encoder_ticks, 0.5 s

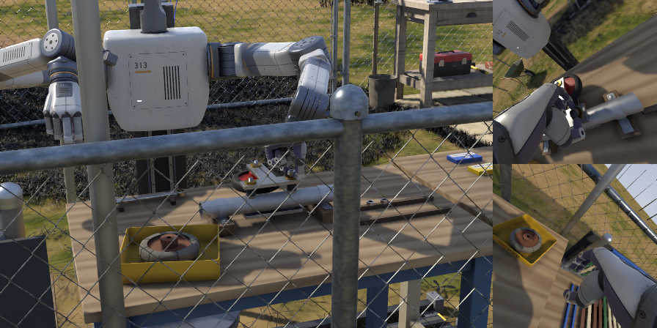R joints 99 47 -80 101 -111 82 -127, 609 -205 223, 0 0 -100, 100 0 0, 45, tips 15 17 124, 24 76 126, 6 77 125, -10 40 66, -21 39 59. L joints 100 29 -114 51 131 -110 -141, 576 272 102, 1 0 -100, 95 30 1, 11, tips 19 -28 107, 18 -64 108, 6 -45 62, -11 -43 56, -22 -42 51. Torso joints 594. Base. Camera 2090 -86 651, -94 16 -31, 17 98 -2
3170,2588,1135,3196,785,2986,608,45,15,17,124,24,76,126,6,77,125,-10,40,66,-21,39,59,3190,2377,748,2633,3542,791,441,11,19,-28,107,18,-64,108,6,-45,62,-11,-43,56,-22,-42,51,594,0,0,2048

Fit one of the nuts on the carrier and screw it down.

3170,2588,1135,3197,785,2986,608,45,15,17,124,24,76,126,6,77,125,-10,40,65,-21,39,58,3232,2628,766,2905,3621,1246,1150,11,18,-29,107,17,-64,108,6,-44,72,-9,-40,61,-21,-39,55,594,0,0,2048
